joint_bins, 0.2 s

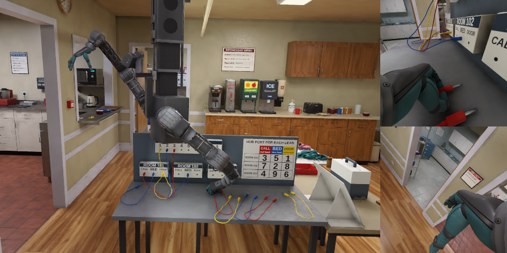R joints 152 44 -101 81 -74 99 -143, 470 -253 809, 0 0 -100, 100 0 0, 96, tips 15 -12 123, 21 106 124, 4 106 125, -13 107 122. L joints -49 22 -89 62 -113 -66 154, -336 11 -4, -11 -48 -87, -97 23 0, 3, tips 18 -34 104, 18 -60 104, 6 -43 72, -10 -40 64. Torso joints 483. Base. Camera 468 1631 812, -35 -92 -19, -93 35 3

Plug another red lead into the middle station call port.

128 128 128 128 128 128 128 255 128 128 128 128 128 128 128 128 128 128 128 128 128 128 128 129 128 128 127 0 129 126 127 129 130 128 128 128 126 128 128 126 128 128 128 128
